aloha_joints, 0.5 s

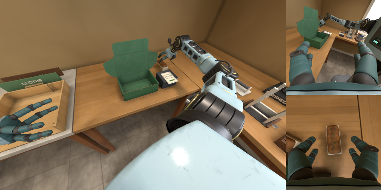R joints 6 77 6 68 73 -59 91, 500 -697 107, 56 -23 -79, -39 -92 -1, 86, tips 19 -51 131, 19 51 131, -19 51 131, -19 -51 131. L joints 31 28 -14 97 -60 87 -136, 440 70 227, -23 -97 -7, -95 20 26, 112, tips 19 66 131, 19 -66 131, -19 -66 131, -19 66 131. Torso joints 625. Base. Head -44 51. Camera 108 -55 519, 45 -44 -77, -70 -71 0
[0.535, 0.480, -0.248, 1.697, -1.051, 1.526, -2.367, 1.00, 0.019, 0.066, 0.131, 0.019, -0.066, 0.131, -0.019, -0.066, 0.131, -0.019, 0.066, 0.131, 0.106, 1.343, 0.109, 1.195, 1.276, -1.029, 1.586, 0.77, 0.019, -0.051, 0.131, 0.019, 0.051, 0.131, -0.019, 0.051, 0.131, -0.019, -0.051, 0.131, 0.625, 0.000, 0.000, 0.000, -0.776, 0.883]

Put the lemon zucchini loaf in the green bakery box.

[0.536, 0.480, -0.248, 1.695, -1.050, 1.527, -2.367, 1.00, 0.019, 0.066, 0.131, 0.019, -0.066, 0.131, -0.019, -0.066, 0.131, -0.019, 0.066, 0.131, 0.127, 1.377, 0.042, 1.182, 1.311, -1.005, 1.602, 0.79, 0.019, -0.052, 0.131, 0.019, 0.053, 0.131, -0.019, 0.052, 0.131, -0.019, -0.052, 0.131, 0.624, 0.000, 0.000, 0.000, -0.776, 0.883]
